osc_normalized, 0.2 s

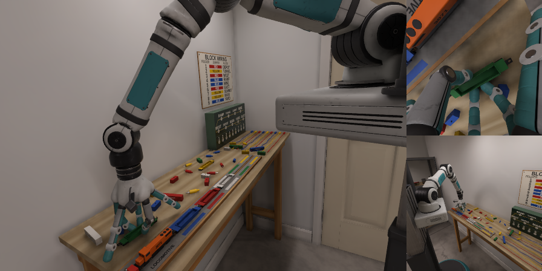R 394 489 16, -1 0 -100, 96 28 -1, 22, tips 0 -18 147, 109 -35 133, 11 16 147, -11 16 147, -109 -36 132. Base. Camera -109 619 370, 78 -57 -24, -60 -79 -9

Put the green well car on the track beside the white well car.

[0.001, -0.026, 0.097, 0.000, 0.000, 0.000, 0.92, 0.000, 0.000, 0.000, -0.010, -0.002, 0.004, 0.000, 0.000, 0.000, 0.000, 0.000, 0.000, 0.015, 0.006, 0.007, 0.000, 0.000, 0.000]
